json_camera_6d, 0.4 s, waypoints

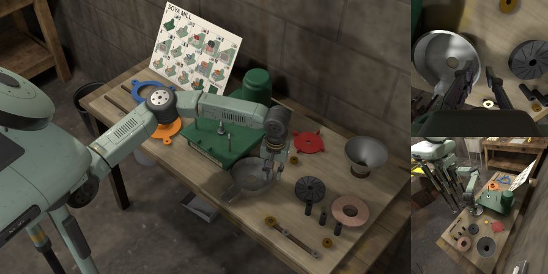R 225 121 1540, 5 69 72, 94 21 -26, 26. Base. Camera 1285, -5 -69 -72
{"arm": {"position": [0.225, 0.121, 1.540], "rotation": [0.327, -0.694, 0.641, 0.944, 0.206, -0.259], "gripper": 0.026}, "base": [0.000, 0.000, 0.000]}

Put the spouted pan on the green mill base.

{"arm": {"position": [0.225, 0.141, 1.559], "rotation": [0.336, -0.692, 0.639, 0.941, 0.213, -0.263], "gripper": 0.000}, "base": [0.000, 0.000, 0.000]}
